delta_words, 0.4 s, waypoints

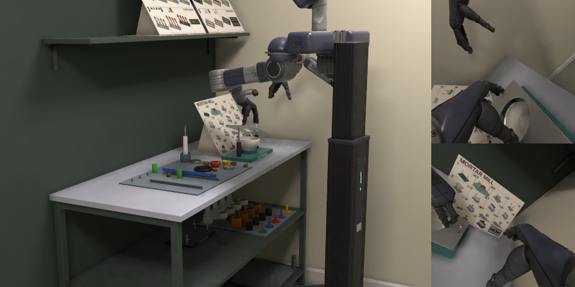R 328 369 2993, 0 100 0, -79 0 62, 96, tips 15 -12 123, 21 106 124, 4 106 125, -13 107 122, -28 104 102. L 165 477 2842, 1 100 4, -59 4 -81, 95, tips 14 8 124, 24 -102 126, 6 -102 126, -10 -40 66, -22 -40 59. Base. Camera 644, 0 20 98, 100 1 0

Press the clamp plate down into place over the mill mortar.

R left 2 tipaway 0 L left 10 down 6 near 8 tipaway 1 close 1t500500500i500500500m500500500l500500499
